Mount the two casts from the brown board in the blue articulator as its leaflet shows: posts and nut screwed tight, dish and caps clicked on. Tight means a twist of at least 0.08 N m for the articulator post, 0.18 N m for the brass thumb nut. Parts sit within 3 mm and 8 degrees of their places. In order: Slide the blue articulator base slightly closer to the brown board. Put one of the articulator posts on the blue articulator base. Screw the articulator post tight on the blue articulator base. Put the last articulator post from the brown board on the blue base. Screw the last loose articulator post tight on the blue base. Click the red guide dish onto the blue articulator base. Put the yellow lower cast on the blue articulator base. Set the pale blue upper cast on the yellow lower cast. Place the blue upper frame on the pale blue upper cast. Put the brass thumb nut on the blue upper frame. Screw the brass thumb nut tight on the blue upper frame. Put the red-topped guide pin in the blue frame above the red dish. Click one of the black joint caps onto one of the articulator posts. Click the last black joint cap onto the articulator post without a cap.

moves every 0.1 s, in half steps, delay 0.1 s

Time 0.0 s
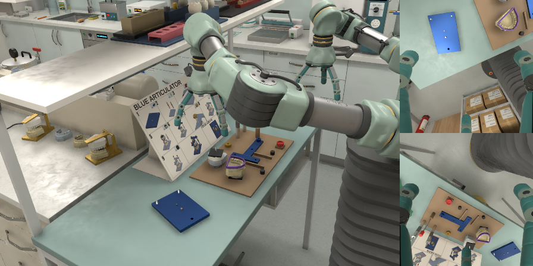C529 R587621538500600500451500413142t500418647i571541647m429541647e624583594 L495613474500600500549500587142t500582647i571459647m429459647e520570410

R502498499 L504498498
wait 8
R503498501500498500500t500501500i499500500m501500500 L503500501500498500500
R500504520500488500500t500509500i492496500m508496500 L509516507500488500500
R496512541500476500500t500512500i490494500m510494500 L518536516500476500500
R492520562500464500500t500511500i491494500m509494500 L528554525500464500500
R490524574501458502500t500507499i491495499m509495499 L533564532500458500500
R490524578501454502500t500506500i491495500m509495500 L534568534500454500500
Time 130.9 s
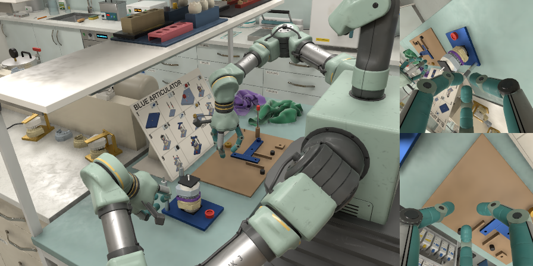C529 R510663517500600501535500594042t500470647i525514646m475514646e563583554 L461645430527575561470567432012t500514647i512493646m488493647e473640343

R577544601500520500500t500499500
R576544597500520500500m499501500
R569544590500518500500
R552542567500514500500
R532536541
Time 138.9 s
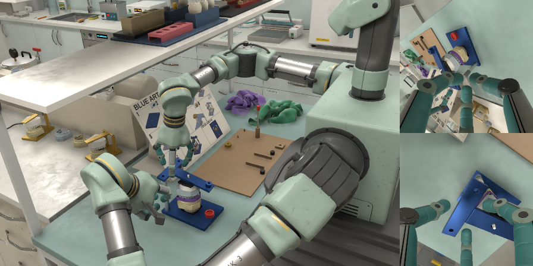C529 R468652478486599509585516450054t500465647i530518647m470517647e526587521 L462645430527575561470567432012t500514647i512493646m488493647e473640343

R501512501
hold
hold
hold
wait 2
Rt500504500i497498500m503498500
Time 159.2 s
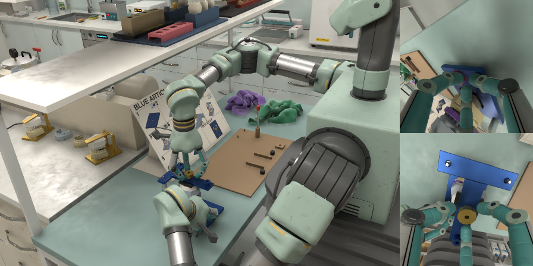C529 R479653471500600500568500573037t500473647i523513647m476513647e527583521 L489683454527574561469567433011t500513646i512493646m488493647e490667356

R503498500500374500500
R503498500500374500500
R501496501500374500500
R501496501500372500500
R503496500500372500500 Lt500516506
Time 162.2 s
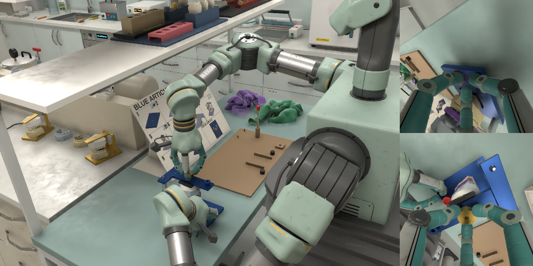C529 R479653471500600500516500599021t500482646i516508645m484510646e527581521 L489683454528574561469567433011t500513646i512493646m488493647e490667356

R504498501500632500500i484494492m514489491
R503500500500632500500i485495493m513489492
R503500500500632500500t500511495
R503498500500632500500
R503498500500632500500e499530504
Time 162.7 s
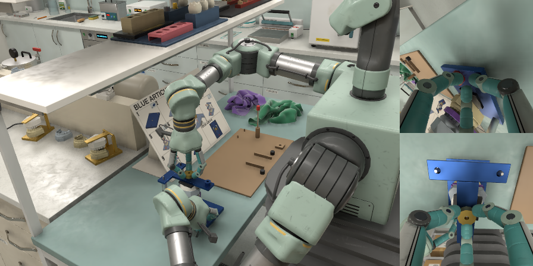C529 R479653471500600500592500539021t500482646i516509645m484510646e527584522 L489683454528574561469567433011t500513646i512493646m488493647e490667356

R503498500500630500500
R503500500500630500500
R503500500500630500500 Lt500517505
R503500500500632500500
R503500500500632500500
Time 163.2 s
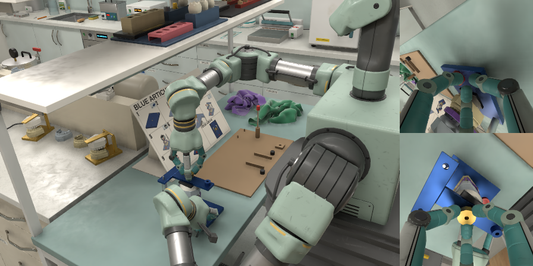C529 R479653471500600500582500443021t500482646i516509645m484510646e527590523 L489683454527574561469567433011t500513646i512493646m488493647e490667356

R501498499500632500500
R501500499500632500500e497538500
R501498499500632500500 Lt500516506e510508504
R503500500500632500500
R501500499500630500500i485496493m513489492
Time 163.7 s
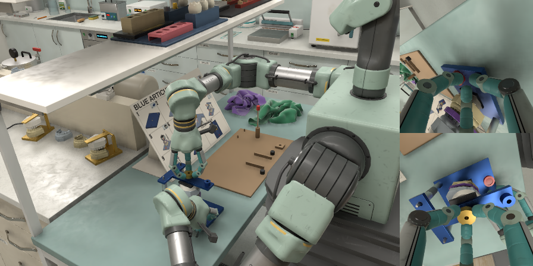C529 R479653471500600500496500400021t500482646i516509645m484510646e527597523 L489683454528574561469567433011t500513646i512493646m488493647e490667356

R503498500500630500500
R501500499500632500500
R503500500500624500500
R501500499500588500500
R501498501
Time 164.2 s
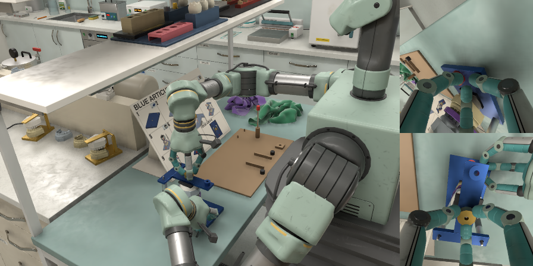C529 R479654471500600500420500441021t500482646i515509645m483509646e526604522 L489683454527574561469567433011t500513646i512493646m488493647e491668357

R501498501500512500500
Rt500512494i486494493m515489491
Rt500508496i491497496m510492494
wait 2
R501500501t500510496i489496495m512491494
Rt500511495i488495494m513491493
hold
Rt500512495i487494494m515490492
Rt500514494i485493492m517489491
Rt500515493i482491491m519488489
Rt500516492i482491490m519487488
Rt500508497i491495496m510493495
Rt500499500i500501500m500500501 Lt500516506
Rt500498500i501501500m499501500
R501500501t500498500i502502500m498501500
Rt500497500i503502500m497502500
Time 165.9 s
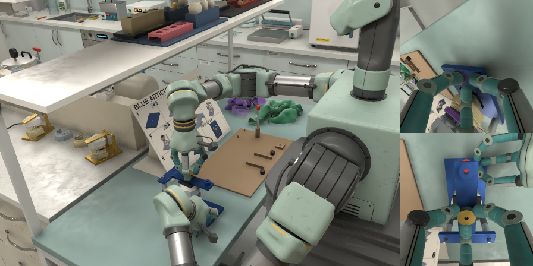C529 R479654471500600500410500457024t500480646i517510645m482510646e526606522 L489683454527574561469567433011t500513646i512493646m488493647e491668357

Rt500495500i504503500m496503500
Rt500495500i504502501
hold
Ri502501501
hold
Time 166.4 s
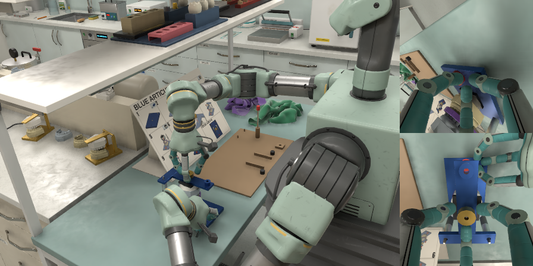C529 R479654471500600500410500457036t500474646i522513646m477513646e526606522 L489683454528574561469567433011t500513646i512493646m488493647e491667357

R501498501500476500500i501500500
R501498501500434500500i501500500
R501498501500394500500
R503496500500376500500
R503496500500370500500
R503498500500370500500
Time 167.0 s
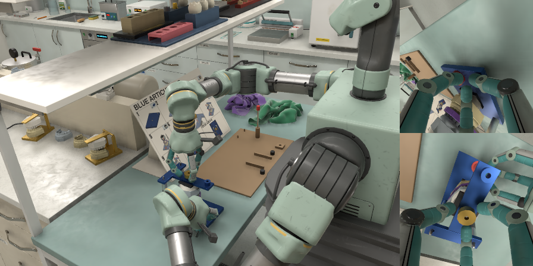C529 R479654471500600500435500424037t500474646i523513646m477513646e526601522 L489683454528574561469567433011t500513646i512493646m488493647e491667357

R503498500499370499500e500476500
R503498500500370500500
R503496500500370500500
R503498500499368501500
R501496501499368499500
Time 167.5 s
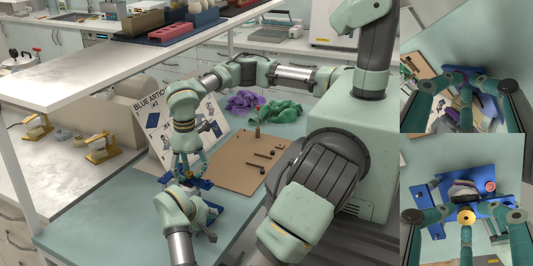C529 R479654471500600501538501407037t500474646i523513646m477513646e527595523 L489683454528574561469567433011t500513646i512493646m488493647e491667357

R501498501500370500500
R501496501500370500500
R503498500499370501500 Lt500516505
R503498500500368500500
R503498500500370500500
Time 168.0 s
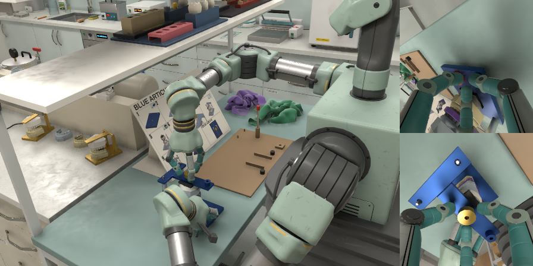C529 R479654471500600500598500482037t500474646i523513646m477513646e527588522 L489683454528574561469567433011t500513646i512493646m488493647e491667357

R503496500500370500500
R501496501500370500500
R503498503500370500500e501488499
R504498501500368500500
R504498501500370500500
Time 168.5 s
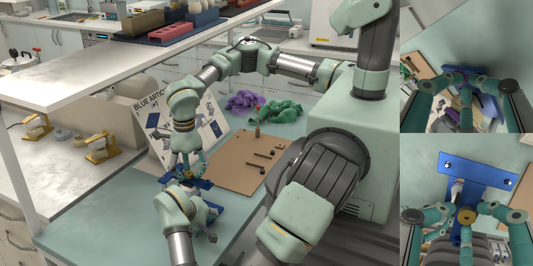C529 R479654471500600500568500573037t500474646i523513646m477513646e527582521 L489683454528574561469567433011t500513646i512493646m488493647e491667357

R503498500500370500500
R503498500499370499500
R501498501499368499500 Lt500517506
R501496501500368500500
R501498501499370501500
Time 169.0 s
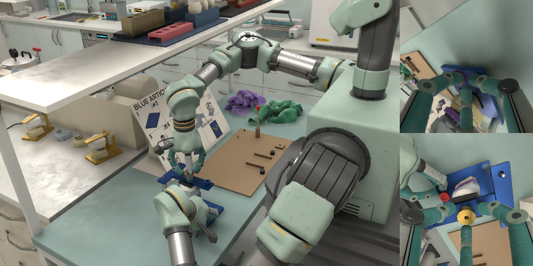C529 R479654471500600500476500597037t500474646i523513646m477513646e527579520 L489683454528574561469567433011t500513646i512493646m488493647e491667357

R503496500500370500500
R503498500500370500500
R503498500500392500500
R503498500500436500500
R501498501500474500500
